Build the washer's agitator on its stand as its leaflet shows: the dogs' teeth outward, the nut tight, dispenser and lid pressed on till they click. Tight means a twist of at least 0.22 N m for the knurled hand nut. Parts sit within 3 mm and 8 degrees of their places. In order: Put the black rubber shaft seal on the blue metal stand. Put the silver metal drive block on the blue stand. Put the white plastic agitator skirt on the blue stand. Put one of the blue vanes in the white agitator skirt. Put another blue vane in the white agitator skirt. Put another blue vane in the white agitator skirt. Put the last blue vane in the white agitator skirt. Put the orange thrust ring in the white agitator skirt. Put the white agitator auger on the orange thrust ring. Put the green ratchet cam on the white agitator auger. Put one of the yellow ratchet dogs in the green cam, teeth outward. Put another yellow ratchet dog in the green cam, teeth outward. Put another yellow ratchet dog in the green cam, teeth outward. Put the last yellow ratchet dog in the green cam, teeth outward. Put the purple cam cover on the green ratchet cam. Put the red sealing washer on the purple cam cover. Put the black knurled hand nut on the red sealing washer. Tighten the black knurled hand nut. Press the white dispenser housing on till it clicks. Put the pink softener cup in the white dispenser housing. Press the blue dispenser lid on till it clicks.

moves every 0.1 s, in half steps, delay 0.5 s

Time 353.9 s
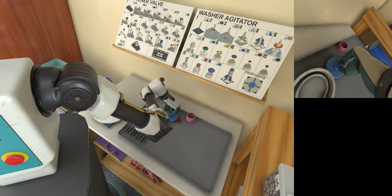C543 R544684423500600500599500483003t515537625i524554626m506555625r490540566l478539560e512622347

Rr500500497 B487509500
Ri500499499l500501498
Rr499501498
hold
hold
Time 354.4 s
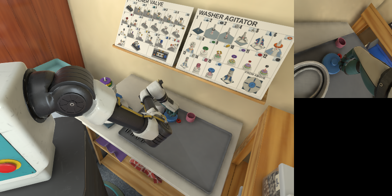C543 R541684416500600500599500483000t515541624i524550626m507551625r490540565l479539559e509622338

hold
hold
hold
hold
Rr500500499
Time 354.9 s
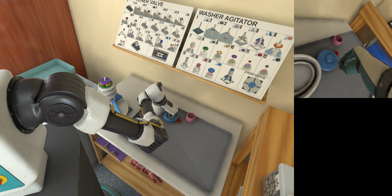C543 R540685413500600500599500483000t515541624i524550625m507551626r490541561l479540555e507622336

hold
Ri499499500
Rt500494502i501510503m499495495
Rt500480503i500528504m498487479r500500501
Rt498461502i496542502m498488462r500500502l500500501
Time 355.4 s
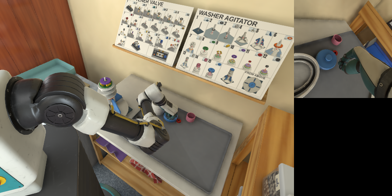C543 R539684411500600500599500483000t515541624i524550625m507551626r490541561l479540555e508622335

Rt499455498i492541497m500498457r500499503l501499503
Rt501465496m501505471r500499503l501498503
Rt501480496i494516496r500500502
Rt501492498i497509497m501502496r500500502l500500502
hold
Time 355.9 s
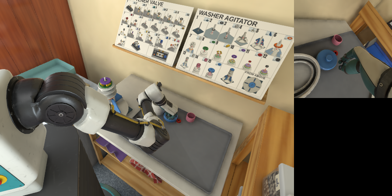C543 R539684411500600500599500483003t515535626i525561628m506545619r490541561l479540555e508622335

hold
hold
R506498500500484500500t500511501i500490502
R516498504500470500500i500488502
R520498505500464500500t500513501i500488501
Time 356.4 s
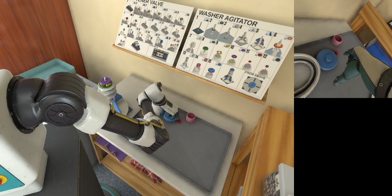C543 R539684411500600500599500483070t515489623i516604624m506543575r490540565l479538559e508622335

R518498505500462500500t500510496i500488493
R518498503500464500500t500511490i500489489
R518498505500464500500t501513483i501488483
R518498505502464499500i501490488
R518498505502464499500t500506494i500499498
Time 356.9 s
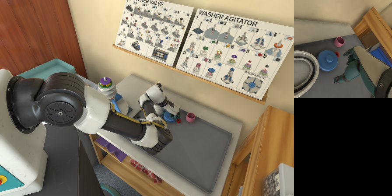C543 R542684412500600500600500497057t515498624i515595626m506543574r490540566l479539560e510620333

R518498505500464500500t499503499i500498500m500500498r500501499l500500499
R520498505500464500500t500503498i500498498m500501500r500501500l501500500
R520496505500464500500t500503498i500497497l501500500
R518496503500464500500i500498498m500500501r500500501
R518498505502464499500t500501499
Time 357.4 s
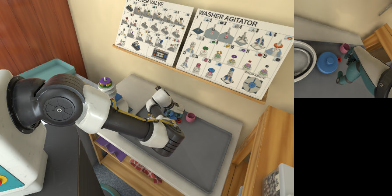C543 R547685413500600500596500528031t517514610i516578609m506543574r490540566l479539560e518612328

R518498505502464501500
R518498505501464502500
R518498503500466500500
R511504501500478500500
R502510499
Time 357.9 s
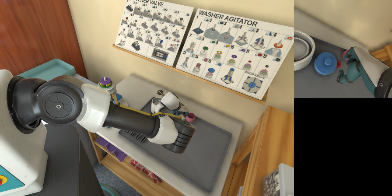C543 R552685415500600499581500558026t516519607i516575608m506544574r490541566l479539559e524603326

R496514499
R496514499
R498516499
R498514499
R498506501
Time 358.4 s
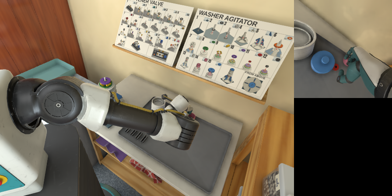C543 R557687416499600500560501580025t516519606i516575608m506544574r490540566l479539560e527599326

hold
hold
R498496499
hold
hold
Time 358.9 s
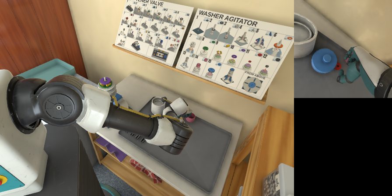C543 R557691416499600500560501580025t516519606i516575608m506544574r490540566l479539560e523606326

hold
R498498499
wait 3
R498514499501500498500
R498532501
R496534499
R496524501
R498516499
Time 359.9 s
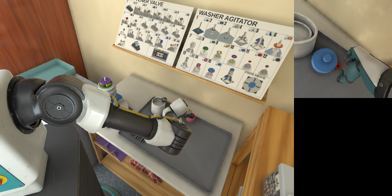C543 R557692416499600500560501580025t516519606i516575608m506544574r490540566l479539560e522607326

R498510499
R498506499
R496504501
hold
hold
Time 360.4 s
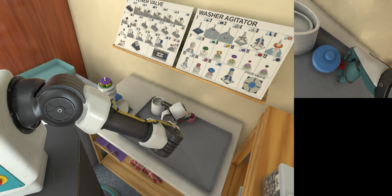C543 R557699416500600500560500580025t516519606i516575608m506544574r490540566l479539560e517614328

hold
R498498499
Rt501504500i501495500
hold
hold
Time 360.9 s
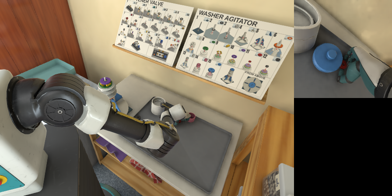C543 R557701416500600500560500580025t516519606i516574607m506544574r490540566l479539560e514616329

Ri500496501
Ri500496501
Rt500503500i500496500
Rt500504500i500495500
Rt500501500i500499500
Rt500502499i500497499m500500498r500500498l500500498
Rt500503499m500500497r500500497l500500497
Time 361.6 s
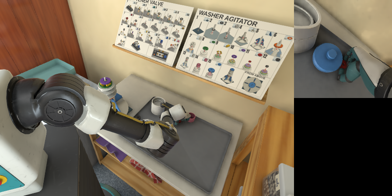C543 R557701416500600500560500580018t517523606i517569607m506544574r490540566l479539560e514617329

Rt501504499i501496499m500500497
R498494499t500503499m500500497r500500497l501500497
R498488499m500500497r500500497
R498482501i501495499m500500497l500500498
R498476501m500500497r500500497l500500498
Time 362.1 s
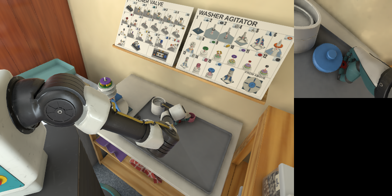C543 R557701416500600500560500580016t517524606i517566607m506543574r490540566l479539559e514616329

R498476499
R498476499i500495498m500500497r500501498l500501498
R496476501
R496478499
R498478499m500501499r499501499l500501499
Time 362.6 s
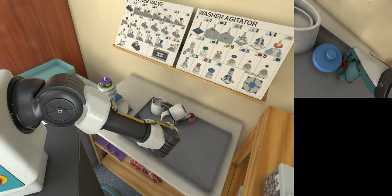C543 R557700416500600500560500580014t517526606i518566608m506544569r490540561l479539555e516615329

R498478501
R498486499
hold
hold
hold
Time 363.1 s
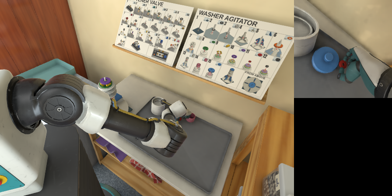C543 R557695416500600500560500580014t517526607i517566608m506544565r490541558l479540553e520610327

R477482508500498500500
R455466517500494500500
R435452526499490498500
R422444532498488501500
R412440535498486501500
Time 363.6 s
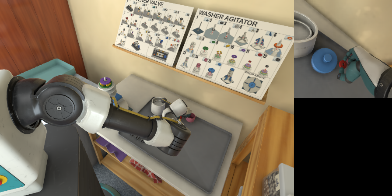C543 R557692416500600500560500580015t517526607i517566608m506545564r490542558l478541552e522608326

R410440533498486501500
R412442533500488500500
R412442535500488500500
R408442534501486502500
R408444534499486502500
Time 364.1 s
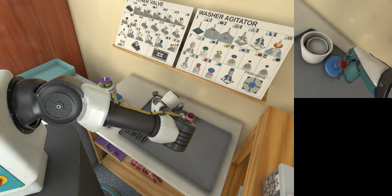C543 R543682422500600500554500584015t517526607i517566608m506545564r490542558l478541552e525602327

R407444532498486501500
R407446532500486500500
R407446530500488500500
R406446528500488500500
R405446524500486500500
